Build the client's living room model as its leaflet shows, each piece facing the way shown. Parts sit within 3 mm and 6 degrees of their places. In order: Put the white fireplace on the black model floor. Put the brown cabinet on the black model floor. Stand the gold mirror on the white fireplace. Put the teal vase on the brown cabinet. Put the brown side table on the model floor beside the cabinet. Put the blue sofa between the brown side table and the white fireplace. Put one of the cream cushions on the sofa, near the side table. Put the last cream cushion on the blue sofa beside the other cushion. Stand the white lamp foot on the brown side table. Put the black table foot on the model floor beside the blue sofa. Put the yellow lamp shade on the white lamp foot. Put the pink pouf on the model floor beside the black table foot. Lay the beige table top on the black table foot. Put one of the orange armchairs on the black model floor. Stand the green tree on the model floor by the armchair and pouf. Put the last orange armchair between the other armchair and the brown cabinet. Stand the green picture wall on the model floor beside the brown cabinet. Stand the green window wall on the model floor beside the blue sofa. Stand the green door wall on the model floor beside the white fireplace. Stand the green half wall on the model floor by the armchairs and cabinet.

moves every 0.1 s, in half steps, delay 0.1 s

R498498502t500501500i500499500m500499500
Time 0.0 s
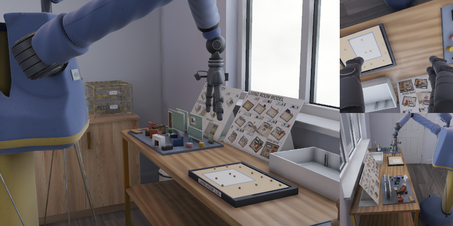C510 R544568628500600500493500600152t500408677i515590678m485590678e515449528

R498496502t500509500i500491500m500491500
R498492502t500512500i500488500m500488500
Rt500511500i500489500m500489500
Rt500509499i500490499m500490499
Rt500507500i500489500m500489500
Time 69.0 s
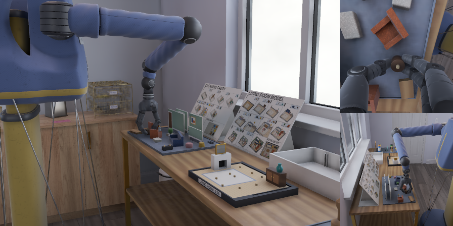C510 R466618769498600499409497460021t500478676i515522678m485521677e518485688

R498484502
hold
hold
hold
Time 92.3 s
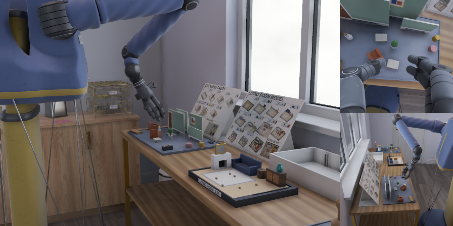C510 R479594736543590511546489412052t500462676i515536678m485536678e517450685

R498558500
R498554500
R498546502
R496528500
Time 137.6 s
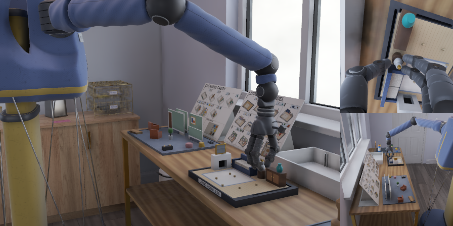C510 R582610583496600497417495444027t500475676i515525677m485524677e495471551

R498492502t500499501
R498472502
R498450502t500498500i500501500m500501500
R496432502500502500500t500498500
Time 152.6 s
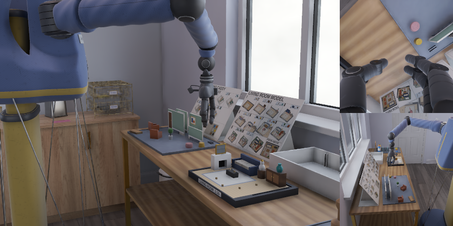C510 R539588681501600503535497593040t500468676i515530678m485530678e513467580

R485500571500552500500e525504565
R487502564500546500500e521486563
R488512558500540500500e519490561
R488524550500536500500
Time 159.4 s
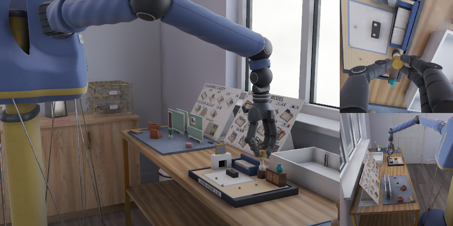C510 R580596582504600502583495556017t500479676i515518678m485518678e484468539

hold
hold
R496500500502500498500
R496504498504500500500
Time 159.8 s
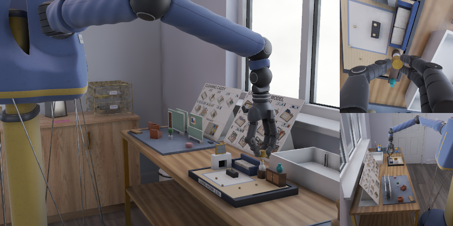C510 R580596582504600502583495556017t500479676i515518678m485518678e484468539

R496506498504500500500
R498506502
R498508502
R498508502
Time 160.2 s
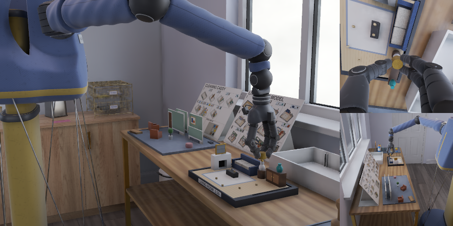C510 R580598581504600504583494556017t500479676i515518678m485518678e484469538

R496510502
R496508502
hold
R498498502
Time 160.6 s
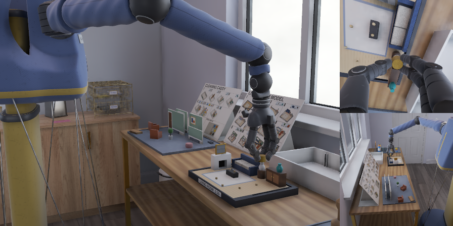C510 R580601582504600504583494556017t500479676i515518678m485518678e484470539

hold
hold
Rt500506498i500495498m500496499
Rt500502499i500498499m500498499
Rt500499500i500501500m500501500
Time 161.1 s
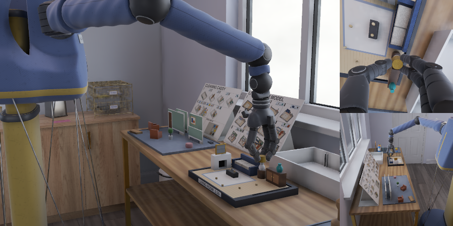C510 R580601582505600504583494556017t500479676i515518678m485518678e484471539

Rt500498500i500502500m500502500
Rt500497500i500504500m500504500
Rt500496500i500505500m500505500
Rt500491500i500510500m500510500
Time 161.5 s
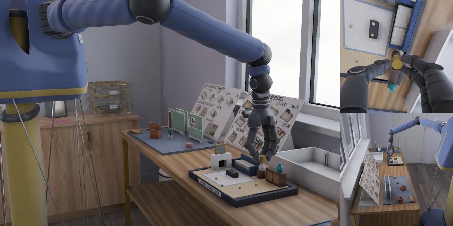C510 R580601582504600504583494556022t500476676i515521678m485521678e484471539

Rt500494500i500508500m500508500
Rt500496500i500505500
hold
R498492502t500496500i500504500m500504500
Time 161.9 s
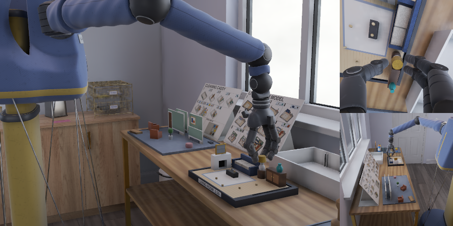C510 R580601582504600504583494556037t500469677i515529678m485529678e484471539

R498472502m500504500
R496450506t500496500
R483440531500496500500e498474500
R465444561500492502500
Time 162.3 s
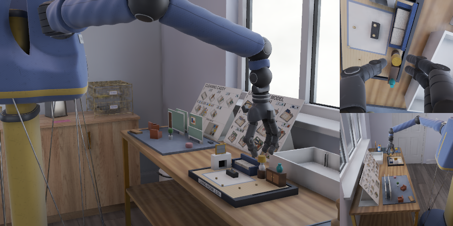C510 R580595583505600504583494556045t500466677i515533678m485533678e483469538

R452462592498486502500
R443484612498484502500
R439498621500484502500e525496525
R439498623500482502500
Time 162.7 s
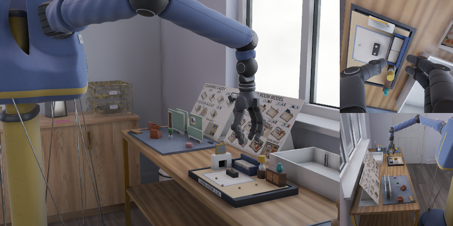C510 R570588603504600504577495564046t500465677i515533678m485533678e484465539

R437496623500482502500
R437498621500482502500e535504536
R437498619500482500500e538498544
R439496621500482500500e542496550
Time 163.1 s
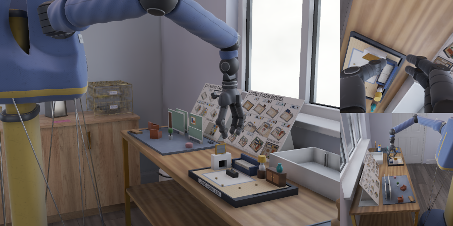C510 R557589628503600503567496574046t500465677i515533678m485533678e490464546

R437496621500482502500e547500560
R439496621500484502500e549500566
R439498621502484502500e549502572
R437498619502482502500e547504572
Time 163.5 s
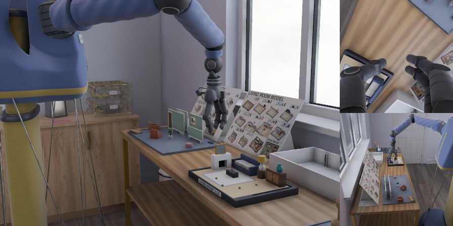C510 R544589654503600503558496582046t500465677i515533678m485533678e501462559

R437496621500482502500e550504584
R437498619500482500500e548504588
R441498612500484500500e542506586
R448496602500486500500e538504586
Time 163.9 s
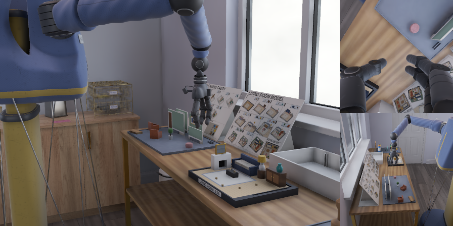C510 R531589680502600503546497589046t500465677i515533678m485533678e512462577

R456500582500488502500e529506569
R467502565500490502500
R472512551500492500500
R476520545500494500500
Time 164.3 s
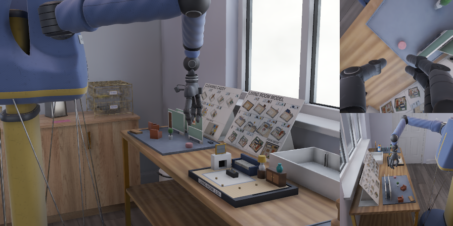C510 R523590696501600502539498592046t500465677i515533678m485533678e519463594

R478536537500496500500
R487546527502496500500
R491554514e505534516
R494556504
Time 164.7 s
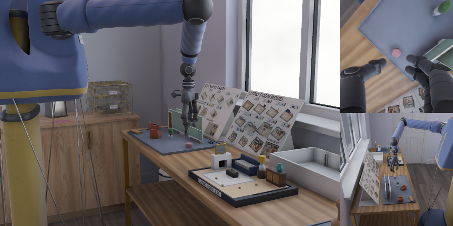C510 R520598703501600502536498593046t500465677i515533678m485533678e522469603

R496554502
R496548502
R500526500500500498500
R498506500
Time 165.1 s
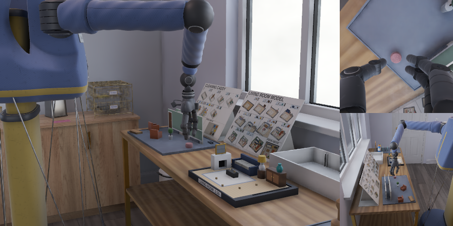C510 R520610703501600502536498593046t500465677i515533678m485533678e522476605

hold
hold
R498514500
R498532498502500500500
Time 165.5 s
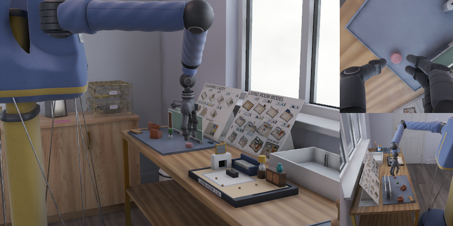C510 R520610703501600503536497593046t500465677i515533678m485533678e522477605

R498542498
R500538498
R498532500e500522506
R498522502e500514502
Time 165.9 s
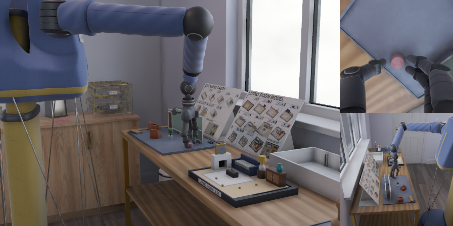C510 R520619703501600503536497593046t500465677i515533678m485533678e522483604

R498508504e500506500
Rt500504500i500496500m500496500e498508496
Rt500508500i500494500m500494500
Rt500504500i500497500m500498500
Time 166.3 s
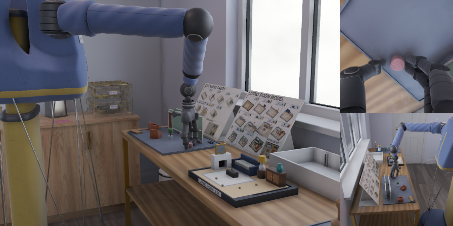C510 R520621703501600503536497593044t500465676i515532678m485532678e522484606

R498502502t500510498i500494499m500494499
Rt500515496i500489497m500490497
Rt500515496m500489497
R498500502t500511497i500490498m500490498
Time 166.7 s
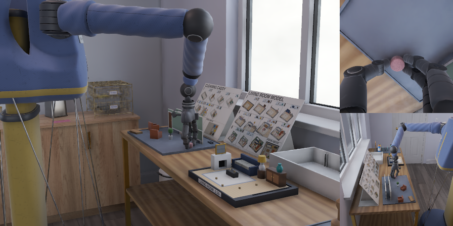C510 R520621703501600503536497593027t500475675i515524677m485525677e522484606

Rt500511497
R498498502
R498490502i500491498m500491498
R498480502t500512497
R498472502i500490497m500490497
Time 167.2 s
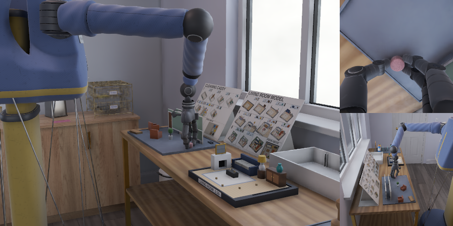C510 R520621703501600503536497593026t500475675i515524677m485524677e522484605

R498472502
R498480502
hold
hold
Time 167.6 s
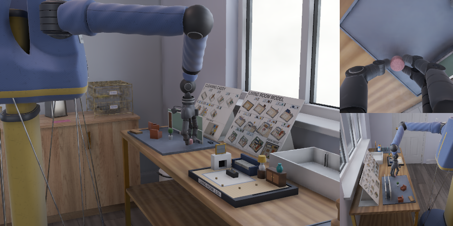C510 R520616703501600504536496593026t500475676i515523678m485524677e522481604

hold
hold
R498470500e500478496
R498440496e497458486
R501408482
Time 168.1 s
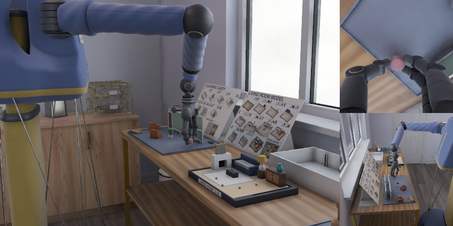C510 R520614703501600503536496593026t500475676i515523678m485524677e522480604

R506390464
R507400434e471436419
R514414411500498502500e460442404
R517444389498496502500e451464388
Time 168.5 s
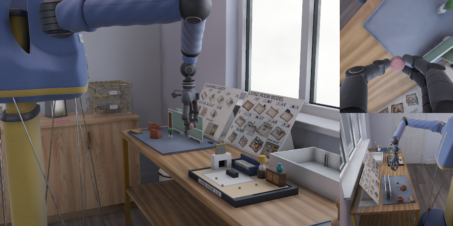C510 R521594695502600504536496593026t500475676i515523678m485524677e518466592

R519470377e443484381
R520490371498498502500e437496383
R520496371e433500389
R518498371498498502500e429504393
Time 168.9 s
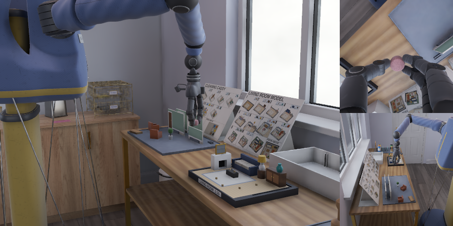C510 R525586669501600504533496594026t500475676i515523678m485524677e506461568

R519496373498496500500e424504397
R519498373e424506407
R519498373498498500500e424508415
R519496373e421512419
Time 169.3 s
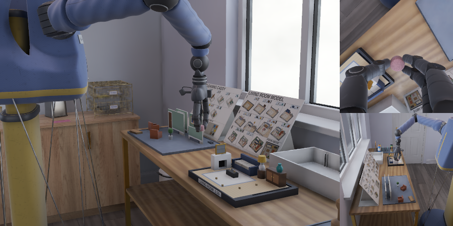C510 R530586641500600504532497595026t500475676i515523678m485524677e490461546

R517498375498498500500e423512427
R517496385498498500500e432510441
R516496401498498500500e442510451
R511498420498498500500e457510468
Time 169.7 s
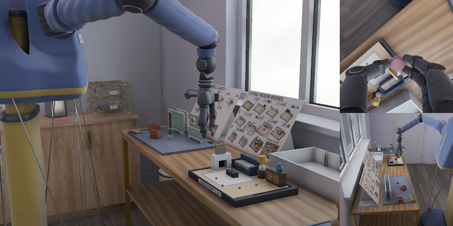C510 R534586614500600504530497595026t500475676i515523678m485524677e473463530

R509500436e467506475
R506504444498498500500
R508508446
R504518448
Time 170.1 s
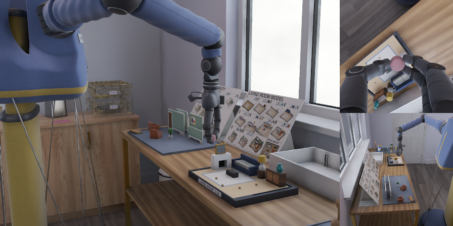C510 R537587598499600504529497596026t500475676i515523678m485524677e465464524

R506520450
R506528454
R506534458
R503540466498498500500
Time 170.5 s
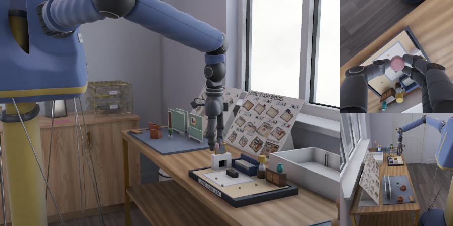C510 R538592587499600503528497596026t500475676i515523678m485524677e461467521

R501546474
R501550480
R501552486
R498550492
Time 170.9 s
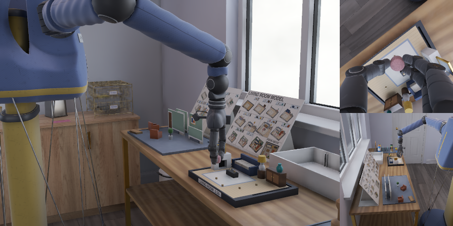C510 R539603581498600503528498596026t500475676i515523678m485524677e461471521

R498544498e508526506
R498524500
R496506500
hold
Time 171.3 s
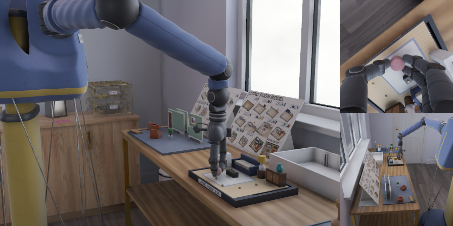C510 R539612579498600502528498596026t500475676i515523678m485524677e463475522

hold
R500500500500500502500
R502504500502500504500
R500508500
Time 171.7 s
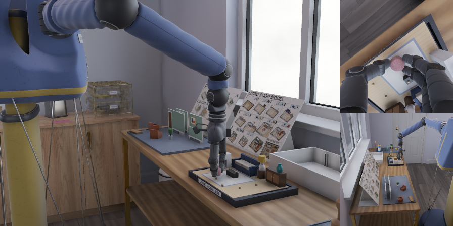C510 R539612579498600502528498596026t500475676i515523678m485524677e463475522

R498508502
R496508502
R498508502
R498508502
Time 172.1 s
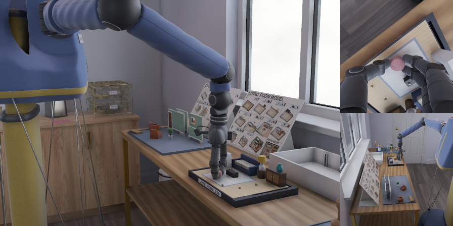C510 R540615579497600503528498596026t500475676i515523678m485524677e464476523

R498508502
hold
hold
hold
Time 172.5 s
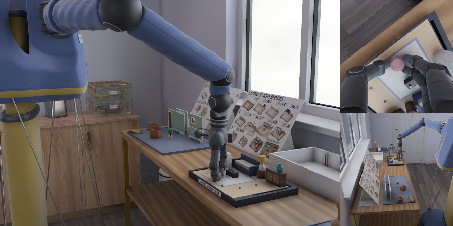C510 R540617579497600503528498596026t500475676i515523678m485524677e465476523

Rt500506498i500495499m500495499
Rt500499500i500499500m500499500
Rt500498500i500502500m500502500
Rt500497500i500503500m500503500
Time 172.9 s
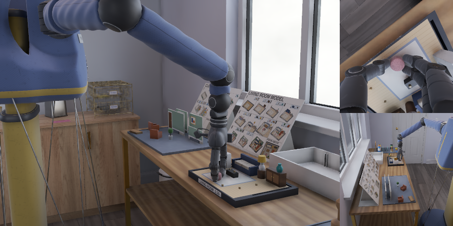C510 R540617579497600503528498596028t500474676i515524678m485525678e465476523

Rt500497500i500504500m500504500
Rt500494500i500507500m500506500
Rt500492501m500507500
Rt500491501m500507500
Rt500493501m500504500
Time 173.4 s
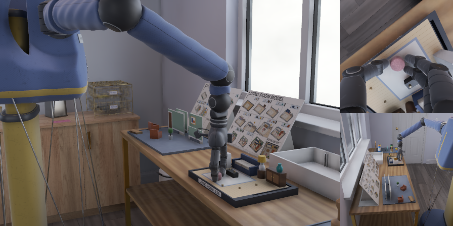C510 R540617579497600503528498596038t500470675i515531678m485531678e465476523

Rt500494501m500500501
R498486500
R498464500t500496501m500498500
R496434508t500501501
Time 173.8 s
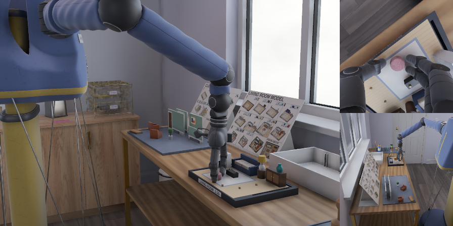C510 R540616579497600503528498596047t500463676i515532678m485534678e464476523

R489410522500498500500t500503500
R478406547498494502500t500504500e496474496
R464418581498490502500e514472509
R453442608498486500500t500492500i500509500m500509500e529480521
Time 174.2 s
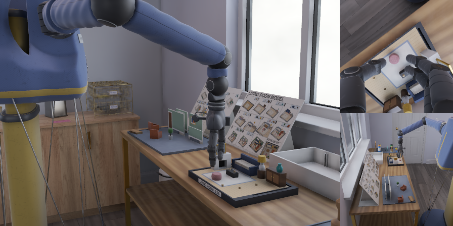C510 R537600583498600503526498597045t500464677i515532678m485532678e460472520

R447468620500486502500t500483500i500518500m500518500e541488528
R443486624500484502500t500482500i500519500m500519500e549494532
R443494624500484502500e560496545
R441498626500484500500e562498547
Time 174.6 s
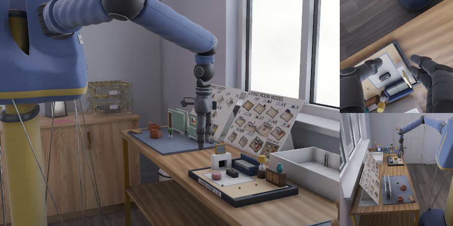C510 R527592607498600502516499599072t500452677i515546678m485546678e468468526

R442496628502486500500e566500555
R443496626502486500500e571496565
R441498626502484502500e575500573
R443498624502484500500e575502581
